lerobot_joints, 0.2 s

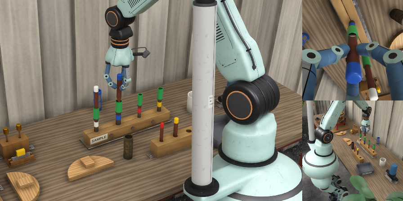R joints -14 24 102 -3 47 -110, 461 116 206, -1 0 -100, -58 81 1, 12, tips 0 -13 146, 12 7 146, -12 7 146. Torso joints 270. Base. Camera -810 903 1046, 69 -51 -51, -56 -83 5
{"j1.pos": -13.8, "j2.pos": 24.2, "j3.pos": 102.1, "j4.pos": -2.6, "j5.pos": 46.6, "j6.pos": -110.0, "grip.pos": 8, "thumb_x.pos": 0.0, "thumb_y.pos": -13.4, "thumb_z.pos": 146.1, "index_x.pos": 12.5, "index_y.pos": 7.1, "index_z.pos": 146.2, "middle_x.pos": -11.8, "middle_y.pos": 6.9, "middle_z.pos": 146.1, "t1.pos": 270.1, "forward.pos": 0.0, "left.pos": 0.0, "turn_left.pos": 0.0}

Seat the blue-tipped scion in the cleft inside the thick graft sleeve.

{"j1.pos": -13.8, "j2.pos": 24.6, "j3.pos": 102.3, "j4.pos": -2.6, "j5.pos": 46.0, "j6.pos": -110.0, "grip.pos": 0, "thumb_x.pos": 0.0, "thumb_y.pos": 0.3, "thumb_z.pos": 138.5, "index_x.pos": -5.5, "index_y.pos": -3.1, "index_z.pos": 134.5, "middle_x.pos": 5.7, "middle_y.pos": -3.5, "middle_z.pos": 134.2, "t1.pos": 270.1, "forward.pos": 0.0, "left.pos": 0.0, "turn_left.pos": 0.0}
